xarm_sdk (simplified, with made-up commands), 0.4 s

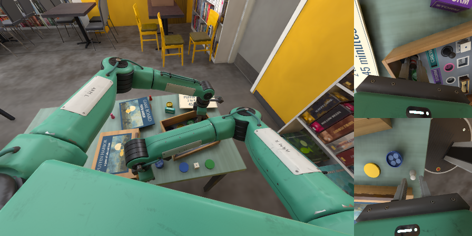R 258 170 65, 0 0 -100, -82 -57 0, 30. L 621 -9 49, 0 0 -100, -100 -8 0, 18. Base. Camera 130 18 643, 61 14 -78, 22 -98 0
right.set_servo_cartesian([257.8, 170.3, 64.6, 180.0, 0.0, -55.6])
right.set_gripper_position(232)
left.set_servo_cartesian([620.8, -8.7, 48.5, -179.9, 0.0, -85.5])
left.set_gripper_position(136)
base.move(0.0, 0.0, 0.0)

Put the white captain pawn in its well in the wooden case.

right.set_servo_cartesian([257.8, 170.7, 57.9, 180.0, 0.0, -55.6])
left.set_servo_cartesian([620.9, -8.6, 46.6, -179.8, 0.0, -85.5])
left.set_gripper_position(112)
base.move(0.1, 0.0, 0.0)
